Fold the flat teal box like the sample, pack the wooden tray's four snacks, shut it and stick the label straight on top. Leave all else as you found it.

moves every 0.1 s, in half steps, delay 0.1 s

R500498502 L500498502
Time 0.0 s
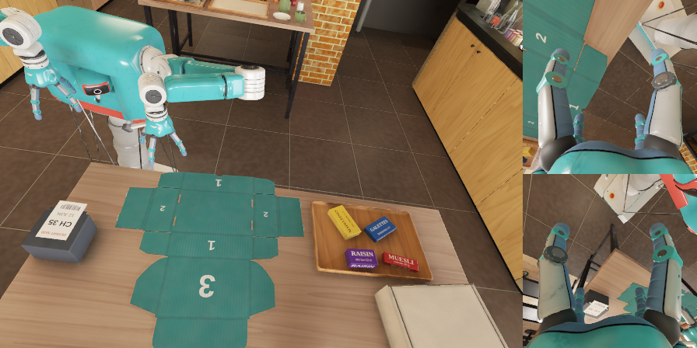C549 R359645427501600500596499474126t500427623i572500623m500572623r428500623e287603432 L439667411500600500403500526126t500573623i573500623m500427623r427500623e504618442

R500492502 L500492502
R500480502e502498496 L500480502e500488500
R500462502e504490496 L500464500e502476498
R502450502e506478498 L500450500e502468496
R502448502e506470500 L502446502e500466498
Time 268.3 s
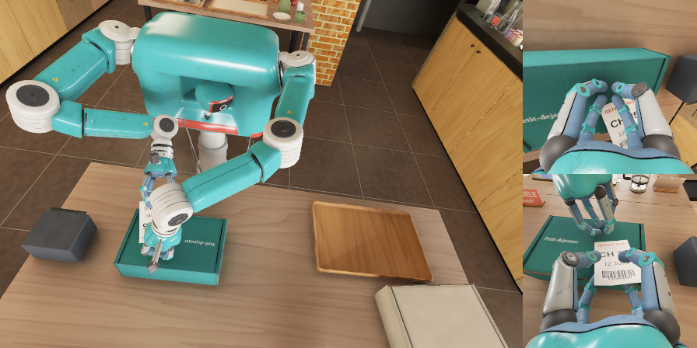C549 R447664354507552415426560531046t500473623i526500623m500533622r473500623e380614382 L455672326477597501427484433016t500514623i516500625m500484625r487500623e525612369

R430472503526482506500t500492500i509500500m500510500r492500500 L508494516497500456500i512500499m500488498
R430472503528482504500t500489500i511500500m500513500r489500500 L502496510498500476500i506500498m500494498
R434472503528482504500t500493500m500508500r493500500 L504506502i501500499
R436472503526482506500t500489500i511500500m500512500r489500500 L504522500
R448476503520486504500 L500524502
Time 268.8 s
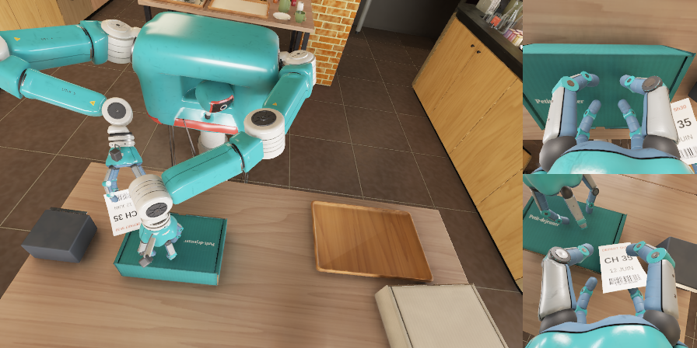C549 R427657355518574435417547530076t500460623i540500623m500549621r460500623e351591401 L457674328500600500426500433044t500528623i529500623m500471623r472500623e514609372

R474486500 L498512502
Rm500502501 L498500504
Rm500499501 L498484504i500500501
Ri501500500m500496501 L500478522502500500500i500500501
Rm500495501 L503480556
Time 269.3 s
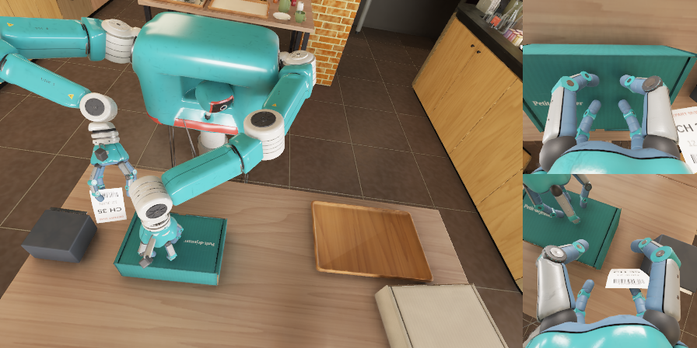C549 R424655355520577439416546530087t500454623i545500623m500554622r454500623e348588405 L457672328500600500426500433044t500528623i529500623m500471623r472500623e514609372

Rm500494501 L505500562
Rm500494501 L504520532
L500526508
Rm500496500
Rm500497500 L498498504
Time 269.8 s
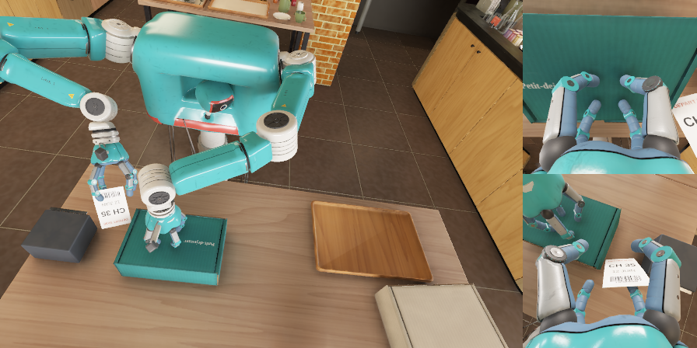C549 R424655355520576439416546530080t500454623i546500623m500547624r454500623e348588405 L457674337500600499426499433044t500528623i528500623m500471623r472500623e521607370

L498484506
L500478514
L502482530
L502500532
L500518518
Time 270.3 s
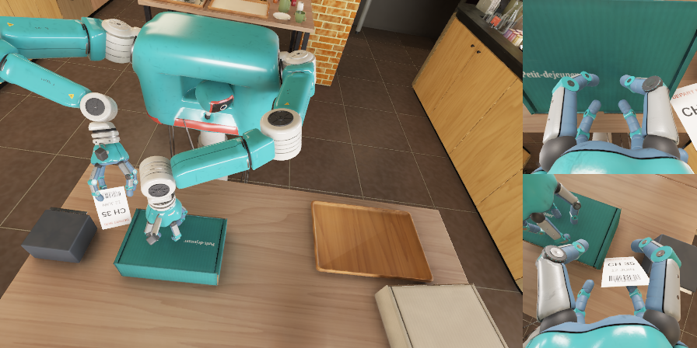C549 R424655355520576439416546530078t500454623i546500623m500545623r454500623e348588404 L458672342500600499426499433044t500528623i529500623m500471623r472500623e524605369

L500522506
Rm500500499 L500512502
Rm500501499 L500496502
L500476502
L518456498t500506500i507500500m500494500r494500500
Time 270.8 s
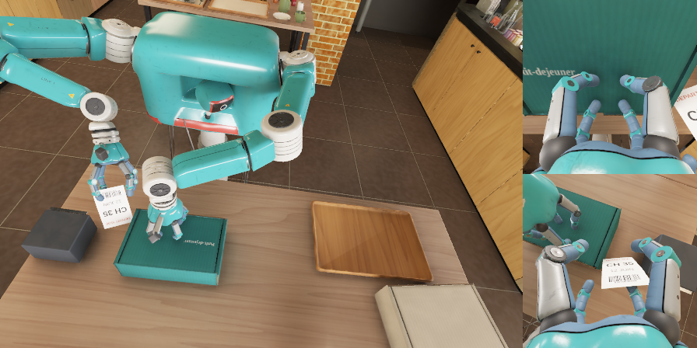C549 R424655355520576439416546530078t500454623i546500623m500545623r454500623e348588404 L457674342500600499426500433044t500528623i529500623m500471623r472500623e524606369

Rm500501500 L548448493i506500500
L572448487t500508500i507500500m500493500r492500500
L578452485t500508500i508500500m500491500r491500500
Rm500501501 L578452485m500493500e570464499
L576452487t500510500i511500500m500489500r489500500
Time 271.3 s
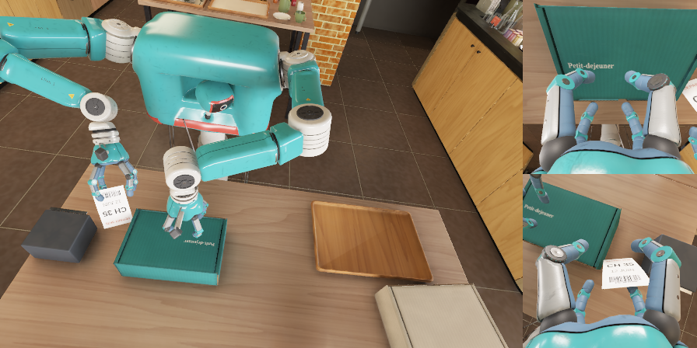C549 R424655355520577439416546530079t500454623i546500623m500546623r454500623e348588404 L475660339500600500426500433064t500539623i538500623m500462623r462500623e542597367

L578450487t500506500i506500500m500494500r494500500
L578454489t500512500i513500500m500488500r487500500
L560462491t500509500
L532478496m500492500
Rm500499500
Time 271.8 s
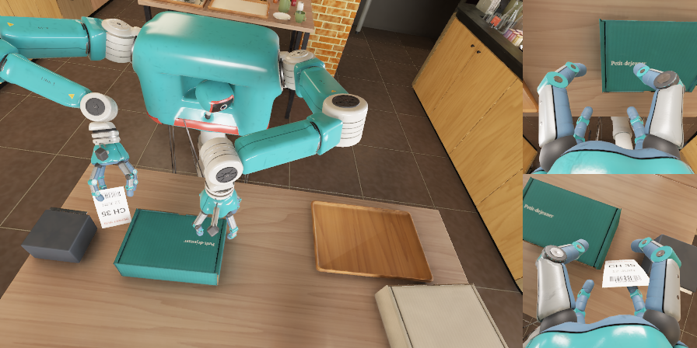C549 R424655355520577439416546530080t500454623i546500623m500547624r454500623e348588404 L491650336500600500426500433090t500552623i552500623m500449623r448500623e556591370

hold
hold
hold
hold
Rm500499499
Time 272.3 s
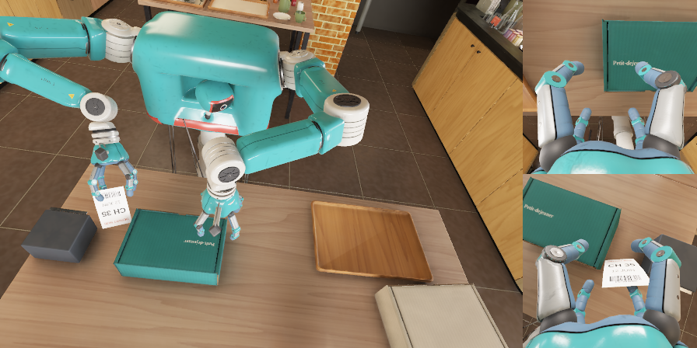C549 R424655355520577439416546530080t500454623i546500623m500547624r454500623e348588404 L491650336500600500426500433092t500553623i553500623m500447623r447500623e556591370

R498494500496502498500 L500498498t500497500i499500500m500502500r501500500
R494486492486508496500 L496498490500502504500t500492500i492500500m500508500r508500500
R490478486476512492500 L494498482500502508500t500495500i496500500m500505500r505500500
R490474482472514490500m500501500 L492498478500500510500i495500500m500504500r505500500
R488474482472516490500 L492498478500500510500t500497500i493500500m500507500r507500500
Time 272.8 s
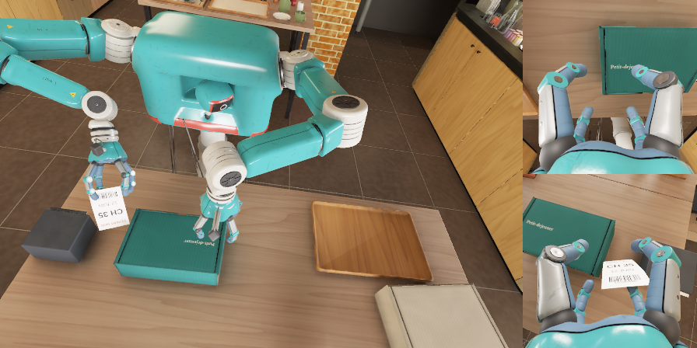C549 R422652352518566427421554529079t500454623i546500623m500545623r454500623e346591406 L490650332495600501426497433081t500547623i548500623m500452623r452500623e555592369

R490476484472516490500 L492498480500500510500t500503500i499500500m500502500r501500500
R492478484472516492500 L494498480500500510500t500498500i495500500m500505500r505500500
R500478484474514492500 L494498480500500510500t500496500i496500500m500504500r504500500
R514482486476512492500 L492498478500500508500t500490500i495500500m500505500r505500500
R532490488480512496500m500501501 L492498480498500508500t500495500i495500500m500505500r505500500
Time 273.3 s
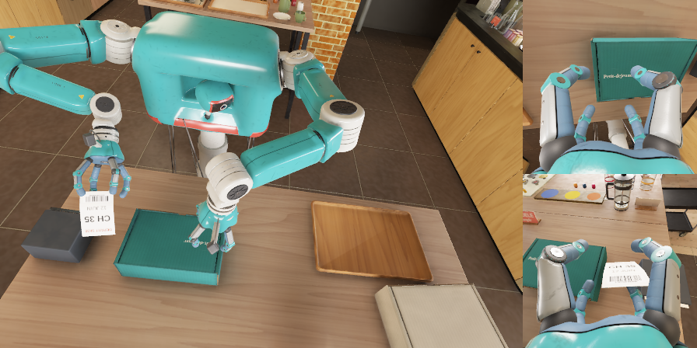C549 R421646347511545411429567524079t500454623i546500623m500546623r454500623e347598403 L488651326486599501426491433071t500543623i542500623m500458623r458500623e554595369

R552496489482512498500 L490500482498500510500t500495500i495500500m500505500r505500500
R572500493486512498500 L490502482500500508500t500495500i495500500m500505500r505500500
R584504495488512498500 L486504486500500506500t500495500i495500500m500505500r505500500
R588508495488510500500 L480504490500500506500t500494500i495500500m500505500r505500500
R592508495488510500500m500499500 L474508494500500506500t500494500i494500500m500505500r505500500
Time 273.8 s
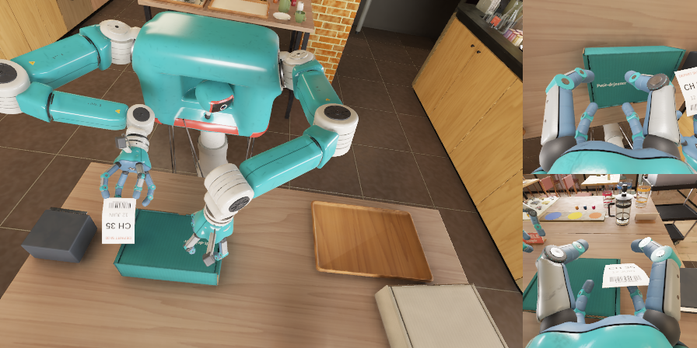C549 R440647344502532405433571523080t500454623i546500623m500547624r454500623e370609386 L484652321480598501427485434057t500535624i536500623m500465623r465500623e551598368

R592508497490510500500 L470510498t500494500i494500500m500505500r505500500
R588508497492510500500 L466512503t500494500i494500500m500505500r506500500
R576514497492508500500 L464514507i494500500m500505500r506500500
R560522497496506500500m500499499 L462514509t500495500i494500500m500505500r506500500
R534532499502504500500 L460516509500500502500i495500500m500505500r505500500
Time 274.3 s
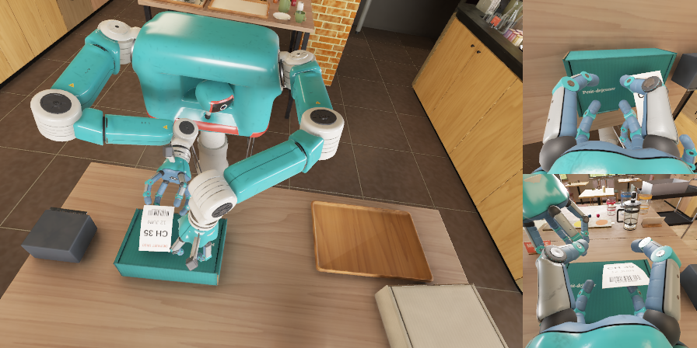C549 R460650343494525403435572523080t500454623i546500623m500547624r454500623e393616380 L476656321478598501427484434043t500528624i528500623m500471623r472500623e545600367

R514538502506500500500 L458516507t500492498i490500497m500510497r510500497
R504536502508498498500 L458516507t500498500i498500500m500502500r502500500
R500530504508500498500 L460516509t500495500i495500500m500505500r505500500
R498524506508500500500 L460516509
R500520508508500500500m500501500 L462516509t500495500i496500500m500504500r504500500
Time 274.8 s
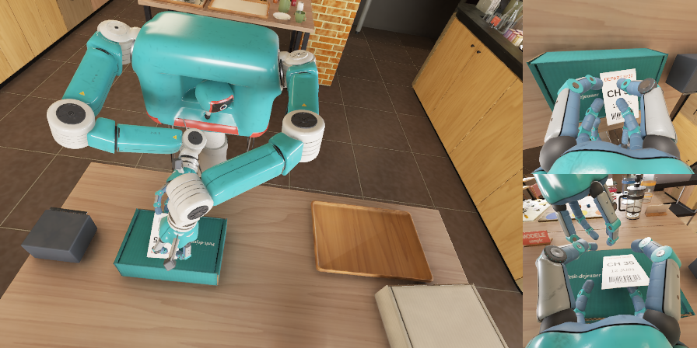C549 R463660343493531405436571528079t500454623i546500623m500546623r454500623e399623380 L464661323477597501427484434030t500521623i522500623m500478623r478500623e535604367

R500520508506500500500 L462516509i496500500m500505500r505500500
R502518508504500500500 L468512506t500495498i493500497m500506497r506500497
R502510506 L482506504t500499500i499500500m500501500r501500500
R500502502 L494500502t500497498i495500498m500504498r504500498
Rm500500501 Lt500493497i491500496m500509496r510500496
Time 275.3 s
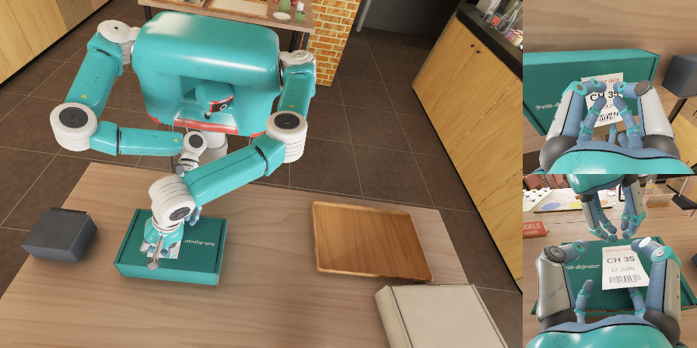C549 R463665344494535407436570531079t500454623i546500623m500546623r454500623e399625381 L457665324477597501427484434019t500516622i516500622m500483622r484500622e526606369

Lt500501501i501500501m500499501r499500501
Rm500500501 Lt500501500i500500501m500500501r500500501
Lt500505502i506500503m500495503r494500503
hold
hold
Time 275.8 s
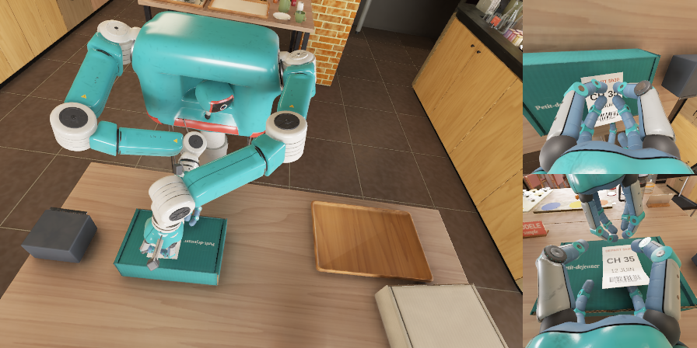C549 R463665344494535407436570531080t500454623i546500623m500546624r454500623e399625381 L457665324477597501427484434018t500516622i515500622m500485622r485500622e526606369

R504496502500502500500 L492514516500500494500
R506496502500506500500 L484530526500500488500
Rm500499499 L486534520
R502498502 L496530508
L502522502
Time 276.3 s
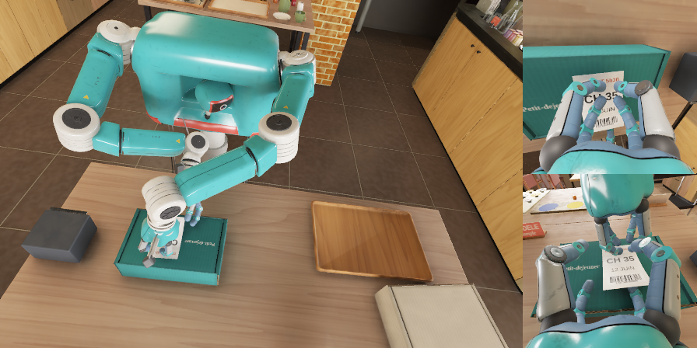C549 R464665344491535407436570532080t500454623i546500623m500547624r454500623e400626381 L455671327483598501426488434020t500517623i516500623m500483623r483500623e523608369

L500514502
Rm500498500 L500508502
L500512504
Lm500499501
hold
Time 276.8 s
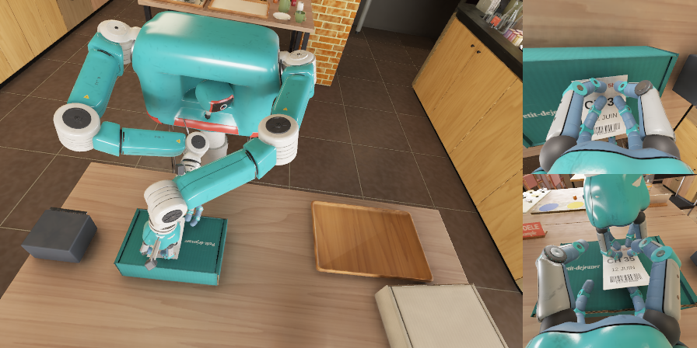C549 R464665344491535407436570532080t500454623i546500623m500547623r454500623e400626381 L455674327482598501426487434019t500517623i515500622m500485622r483500623e522610370

L498510502i502500502m500498502
Li503500502
hold
Li504500503m500497502
hold
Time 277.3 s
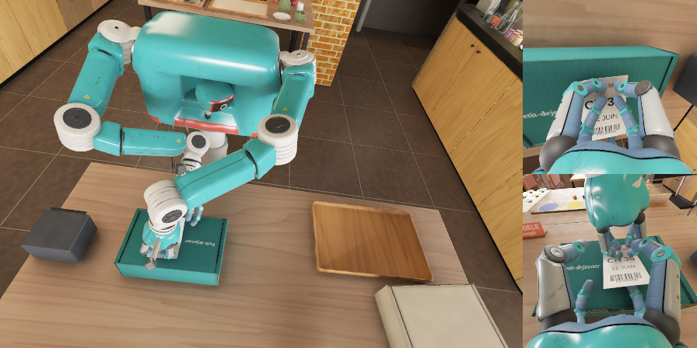C549 R464665344491535407436570532079t500454623i546500623m500546623r454500623e400626381 L455674327483598501426487434019t500517623i515500622m500485622r483500623e522610370

R500498498 Li505500503m500497502
Li505500503m500496503
Li506500503
hold
Li507500503m500495503
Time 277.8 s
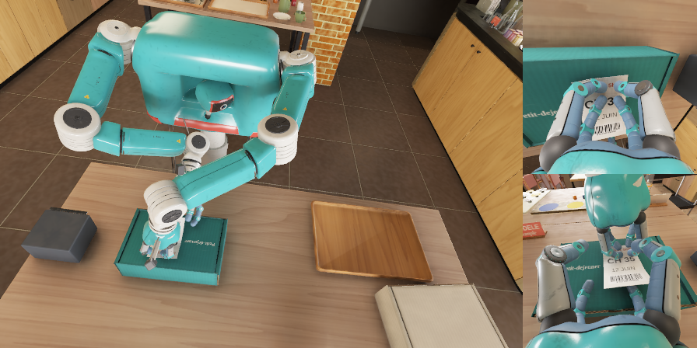C549 R464665344491535407436570532079t500454623i546500623m500546623r454500623e400626381 L455674327483599501426487434019t500517623i515500622m500485623r483500623e522610370

Li507500504
R498498502502500500500
R498498506 Li508500504m500494503
R500498512504500500500
R500498518506500498500 Li509500503
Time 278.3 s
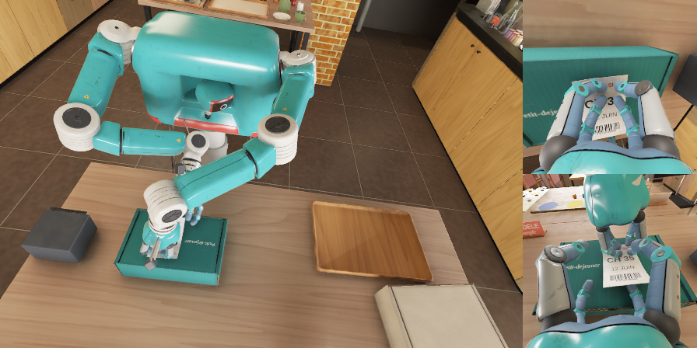C549 R464665345491536407436570533079t500454623i546500623m500546623r454500623e400626381 L455674327483599501426487434019t500517623i514500623m500485623r483500623e522610370

R500498520 Lm500493502
R500498522504500500500 Li510500503
R502496520 Li510500504m500492503
R500494512502500500500
Li511500504
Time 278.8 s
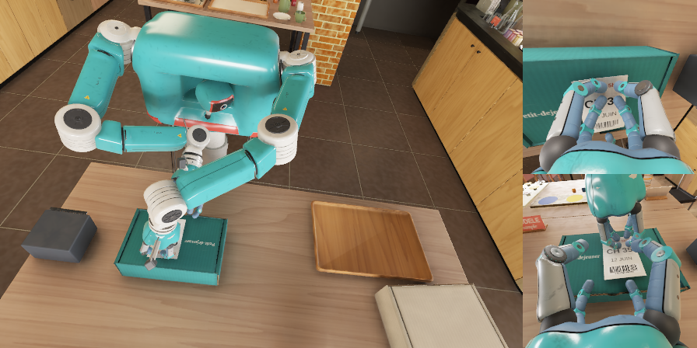C549 R464664350492540409437569536079t500454623i546500623m500546623r454500623e401627381 L455674327483598501426487434019t500517623i515500622m500485623r483500623e522610370

hold
Li512500504m500492503
Lm500491503
hold
R482492508502492500500 L500502502i512500505
R448478519504478500500 L500488502i512500505m500491504
R426470523506468500500 L502484502500500496500t500504500i516500504m500488503r496500500
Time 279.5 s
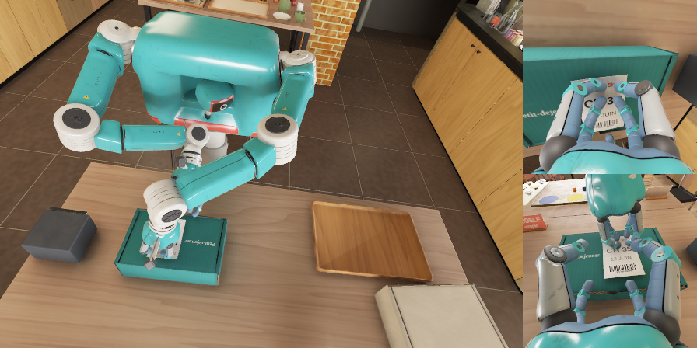C549 R462663351496541409435568534079t500454623i546500623m500546623r454500623e393624381 L455673328483598501426488434022t500517623i517500624m500481624r483500623e522610370

R422474519508468500500 L502488506500498490500i514500502m500496500
R428480511508470502500 L502494508500498486500t500507500i504500498m500498497r493500500
R430486503508470502500 L504496506500496484500i497500496m500501497
R430488499508470502500 L504498506500496484500t500507500i498500496m500497498r492500500
R430488497506470502500 L504498508498498486500t500506500i500500498
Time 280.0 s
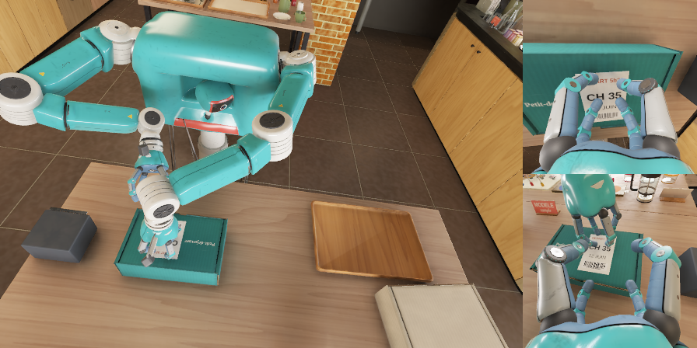C549 R442658354521547415427566518079t500454623i546500623m500546623r454500623e360608391 L456672328493600501427496432035t500524623i528500624m500475623r477500623e517608371

R432488499506470502500 L504498508498498488500
R432488499508470502500 Li501500500
R448490499506478500500 L500502502
R474494500502490500500 L500510502
L502516502
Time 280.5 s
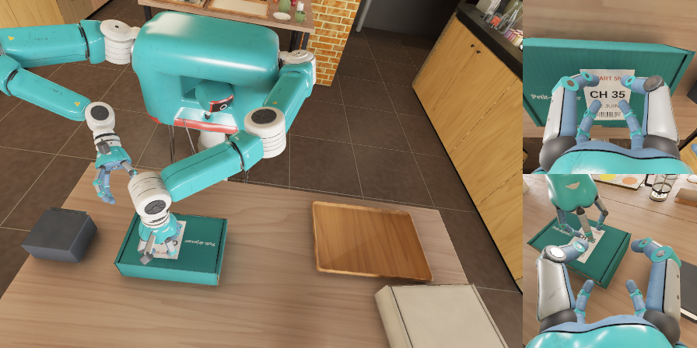C549 R426656353540552424423564504079t500454623i546500623m500546623r454500623e341597410 L456672329500600500428500431044t500529623i529500623m500472623r472500623e515608372

L502516500
L500514502
hold
L500502502t500498500i498500500m500504499r504500499
L500484504t500495499i493500499m500509498r509500498
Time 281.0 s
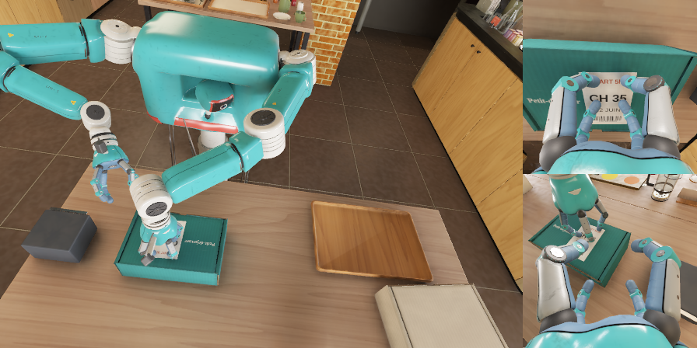C549 R426656354540552424423564503079t500454623i546500623m500546623r454500623e341597410 L457674329500600499428499431044t500529622i528500622m500472623r472500623e514609372

L500474522t500492498i490500497m500512496r512500496
L503478556t500501501i502500501m500497501r497500501
L505496560
L503512534
L500520510502500500500i504500501
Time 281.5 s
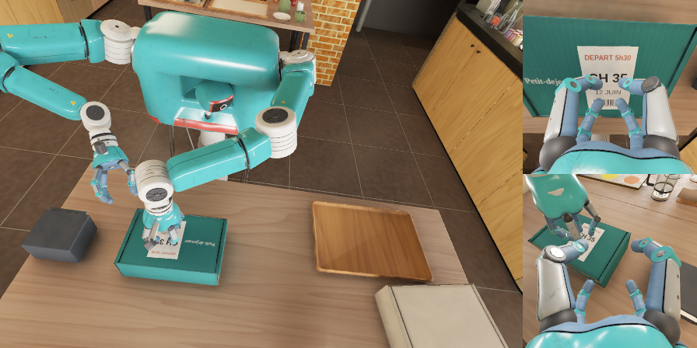C549 R426656354540552425423564503079t500454623i546500623m500546623r454500623e341597410 L457672338500600499427499431039t500527623i526500622m500474622r475500623e522605370

L500520502
L500514502
Lt500501500
L500500502
L500484502i502500501
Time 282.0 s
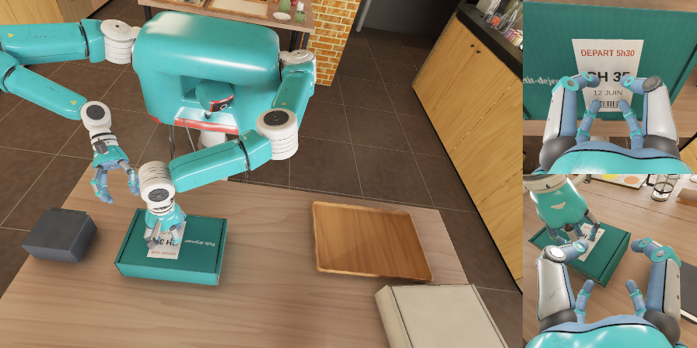C549 R426656354540552424423564503079t500454623i546500623m500546623r454500623e341597410 L457674338500600499428499431043t500528623i527500622m500472623r472500623e521606370

L502476512t500502500
L502480530t500501500i501500501
L502496532
L502510518
L500518504i499500500
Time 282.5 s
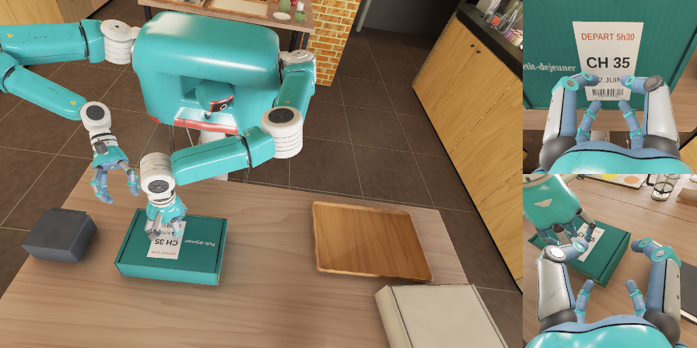C549 R426656354540552425423564503079t500454623i546500623m500546623r454500623e341597410 L457672343500600500427500431044t500529623i529500623m500472623r472500623e524604369

L500518500t500499500
L500512502
hold
L498498504i501500501
L498476504
